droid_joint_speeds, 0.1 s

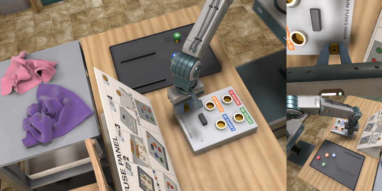R joints -12 58 24 62 -22 63 -60, 668 265 56, 0 1 -100, 100 8 0, 23. Torso joints 480. Camera 907 787 999, -11 -55 -83, -93 34 -11

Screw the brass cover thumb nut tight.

[-0.23, -0.06, -0.45, -0.01, 0.41, -0.05, 1.90, 1.00, 0.000]
